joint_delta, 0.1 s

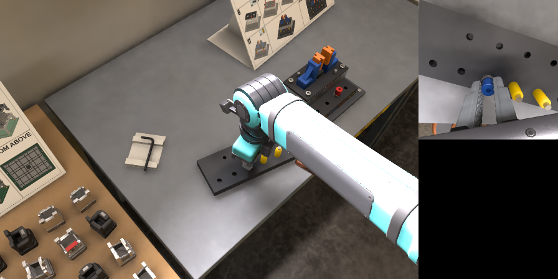R joints 21 0 106 0 74 156, 605 -213 52, 0 0 -100, 5 -100 0, 15. Camera 428 200 823, 32 -44 -84, -81 -59 0

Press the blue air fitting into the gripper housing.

R506494458500548494485
